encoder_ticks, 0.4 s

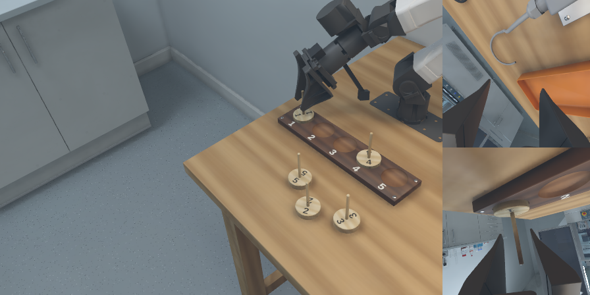R joints -53 -44 161 10 66 -16, 252 -461 61, 76 -34 -56, 42 91 2, 41. L joints -11 -25 127 45 81 36, 325 301 132, 55 -4 -83, -58 70 -42, 75. Camera 802 170 724, -33 -66 -68, -81 56 -15
1444,1553,3878,2163,2803,1867,41,1917,1765,3492,2565,2974,2460,75

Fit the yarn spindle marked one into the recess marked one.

1414,1503,3848,2273,2779,1862,41,1917,1765,3492,2565,2974,2460,75
